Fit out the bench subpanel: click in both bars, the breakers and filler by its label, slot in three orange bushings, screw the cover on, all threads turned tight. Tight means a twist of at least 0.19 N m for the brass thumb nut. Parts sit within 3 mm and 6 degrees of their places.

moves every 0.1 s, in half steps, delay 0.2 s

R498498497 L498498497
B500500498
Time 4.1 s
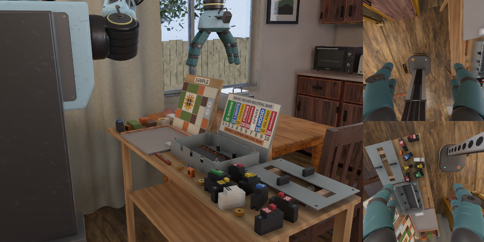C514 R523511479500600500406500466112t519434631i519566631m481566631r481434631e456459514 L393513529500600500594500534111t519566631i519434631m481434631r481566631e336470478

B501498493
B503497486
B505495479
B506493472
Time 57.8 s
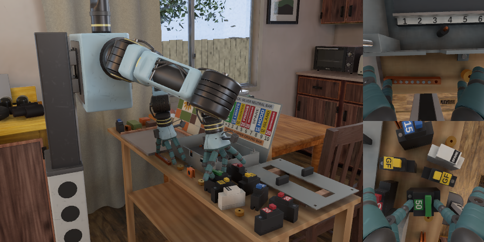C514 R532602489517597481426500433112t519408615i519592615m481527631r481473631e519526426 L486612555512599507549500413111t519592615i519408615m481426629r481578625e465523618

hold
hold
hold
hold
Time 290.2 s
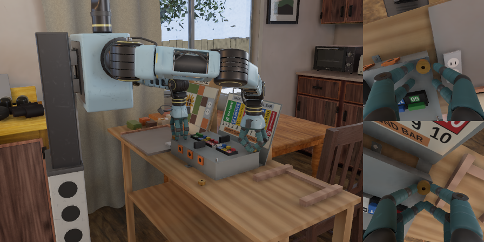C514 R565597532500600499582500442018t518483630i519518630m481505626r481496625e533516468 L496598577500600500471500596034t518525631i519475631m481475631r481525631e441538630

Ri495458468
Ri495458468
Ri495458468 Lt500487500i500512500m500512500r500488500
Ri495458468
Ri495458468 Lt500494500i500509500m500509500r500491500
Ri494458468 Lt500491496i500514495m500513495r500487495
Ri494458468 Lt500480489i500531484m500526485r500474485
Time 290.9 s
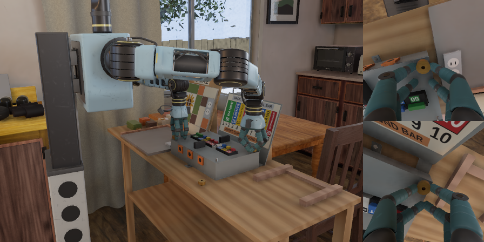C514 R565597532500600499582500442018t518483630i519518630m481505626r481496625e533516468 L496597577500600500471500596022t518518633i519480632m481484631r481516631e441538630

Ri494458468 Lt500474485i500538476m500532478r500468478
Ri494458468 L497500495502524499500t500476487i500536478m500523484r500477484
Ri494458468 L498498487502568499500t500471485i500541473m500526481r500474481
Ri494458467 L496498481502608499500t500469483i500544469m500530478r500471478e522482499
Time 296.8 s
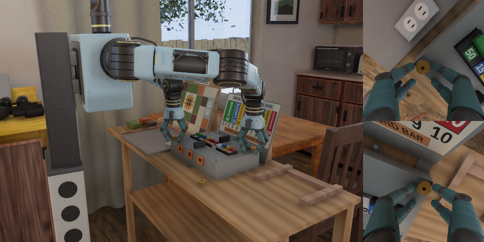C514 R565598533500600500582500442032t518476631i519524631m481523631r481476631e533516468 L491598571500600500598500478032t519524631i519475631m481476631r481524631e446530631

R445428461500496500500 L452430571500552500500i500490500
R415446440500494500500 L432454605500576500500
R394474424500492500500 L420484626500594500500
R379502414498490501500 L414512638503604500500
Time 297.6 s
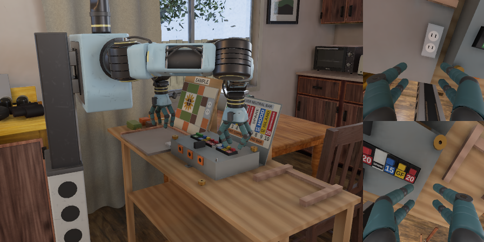C514 R542588516501600500585499447036t518474631i519526631m481526631r481473631e529509442 L474590600501600499558498419063t519540631i519460631m481461631r481539631e408517640

R379548414500492503500 L409532644503612500500
R396566427500494503500 L410532643503612500500
R419580442500494503500 L412532644503612500500
R446576462 L412532644502612499500e441482473
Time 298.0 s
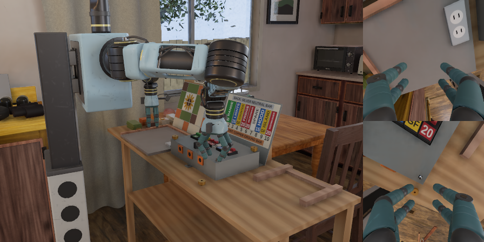C514 R525594504501600500587499451036t518474631i519526631m481526631r481473631e525510433 L462594620501600499509499400063t519540631i519460631m481461631r481539631e392512637

R470562479 L412534644502610499500
R486538490 L414536640503606498500
R494518495500500500500 L418540630504596499500
L436540600504572499500
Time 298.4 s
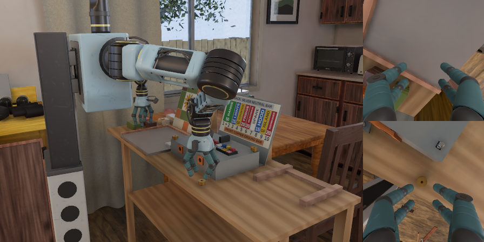C514 R515606496500600500588500453036t518474631i519526631m481526631r481473631e523516429 L447601646500600498444499417063t519540631i519460631m481461631r481539631e381508632

L456536566503546500500
L477526533
hold
hold
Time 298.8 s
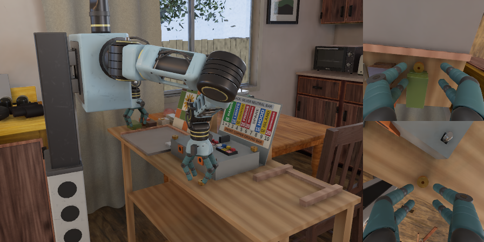C514 R514608496500600500588500453036t518474631i519526631m481526631r481473631e523517429 L437607662501600499417500444063t519540631i519460631m481460631r481539631e381508632

hold
hold
R499500498
hold
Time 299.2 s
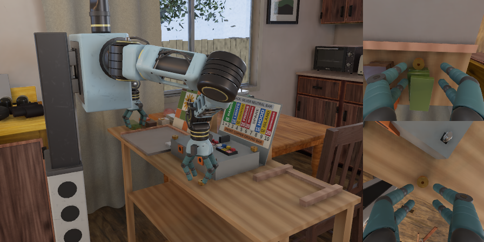C514 R514608496500600500588500453036t518474631i519526631m481526631r481473631e523517429 L436608663500600499416500446063t519540631i519460631m481460631r481539631e382508632

hold
L502498499
R500500497 L503498498
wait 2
R499500498
hold
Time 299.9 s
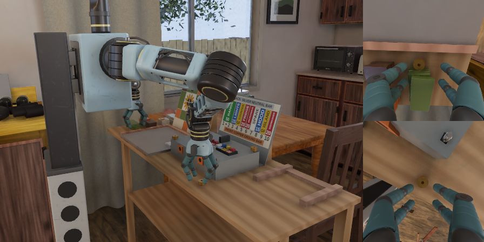C514 R514608496500600500588500453036t518474631i519526631m481526631r481473631e523517429 L437608663500600499416500446063t519540631i519460631m481460631r481539631e382509632

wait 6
R498510501500502500500 L503508508500504500500
R496520505500504500500 L507518517501506502500
R496528505e508510511 L509526516e532504517
R498528504e509508516 L504528509
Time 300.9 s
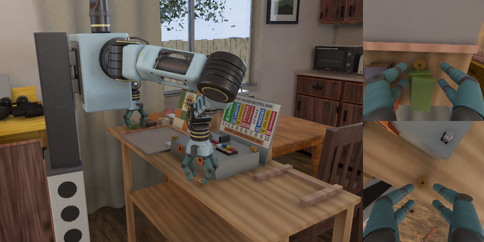C514 R514609496500600499588500452036t518474631i519526631m481526631r481473631e523517430 L437609664500600499415500447063t519540631i519460631m481460631r481539631e383509633

R500524500 L501524502502502499500
R498518497 L500518497
hold
hold
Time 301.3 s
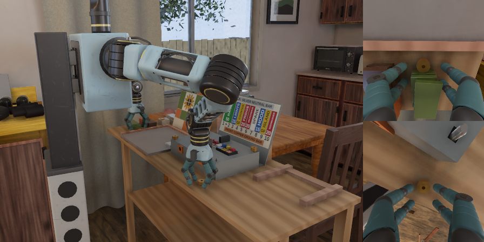C514 R514613497500600499588500452036t518474631i519526631m481526631r481473631e524519432 L438613665500600500414500448063t519540631i519460631m481460631r481539631e386510635

L499500498
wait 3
Lt500493500i500508500
Lt500477500i500514501
Lt500477500i500514501
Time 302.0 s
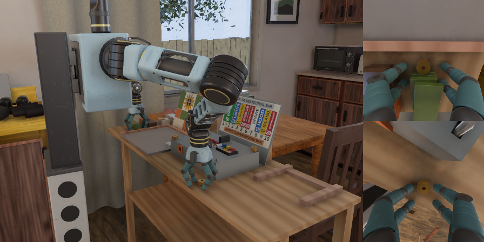C514 R514614497500600499588500452036t518474631i519526631m481526631r481473631e524519433 L438614665500600500414500448063t519540631i519460631m481460631r481539631e387510635

Lt500483499i500513500
Li500514499
Lt499494499
Lt499494499i500511499
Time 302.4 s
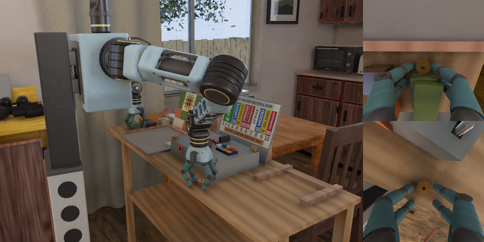C514 R514614497500600499588500452036t518474631i519526631m481526631r481473631e524519433 L438614665500600500414500448026t519518631i519475632m481460631r481539631e387510635

Lt499492498i500514497
Lt500491498i500515497
Lt500490497
Lt501489496
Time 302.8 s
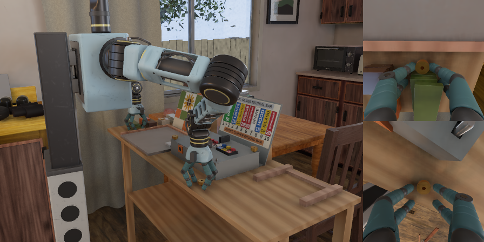C514 R514614497500600499588500452036t518474631i519526631m481526631r481473631e524519433 L438614665500600500414500448021t518517632i519479633m481460631r481539631e387510635

Lt501488495
hold
hold
Rt500505500i500494500m500490500r500506500
